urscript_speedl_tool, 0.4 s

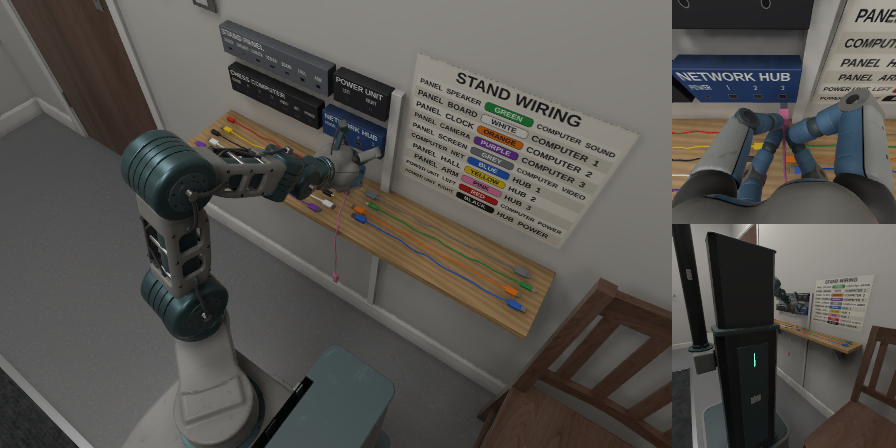R 52 764 765, 49 55 68, 36 59 -73, 8, tips 0 -13 158, 21 0 125, 0 14 159, -14 0 159. Base. Camera 1693, 0 80 61, 100 0 0

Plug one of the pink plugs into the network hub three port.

speedl(in_tool([0.005, -0.015, 0.029, -0.02, -0.02, 0.00]), a=5)
rq_move(255)
set_thumb([0.000, 0.000, 0.000])
set_index([0.000, 0.000, 0.000])
set_middle([0.000, 0.000, 0.000])
set_ring([0.000, 0.000, 0.000])
set_base([0.000, 0.000, 0.000])
